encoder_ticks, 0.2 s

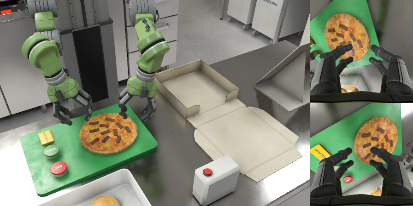R joints 14 -6 51 76 127 160 39, 506 -234 101, 11 23 -97, 40 88 26, 43, tips 19 -29 147, 18 30 146, -18 29 146, -18 -29 147. L joints -22 33 37 32 61 -129 -44, 582 -68 100, -11 -23 -97, 40 88 -26, 43, tips 18 29 146, 18 -29 146, -18 -29 146, -18 29 147. Torso joints 772. Base. Camera 1296 -392 780, -67 38 -63, 49 87 0
2205,1984,2624,2913,3488,3863,2490,43,19,-29,147,18,30,146,-18,29,146,-18,-29,147,1801,2428,2469,2408,2745,584,1552,43,18,29,146,18,-29,146,-18,-29,146,-18,29,147,772,0,0,2048

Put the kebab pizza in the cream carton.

2205,1985,2623,2912,3488,3862,2490,43,19,-30,146,18,30,146,-18,30,146,-18,-30,147,1801,2429,2468,2408,2745,585,1551,42,18,29,147,18,-29,147,-18,-29,147,-18,30,147,772,0,0,2048
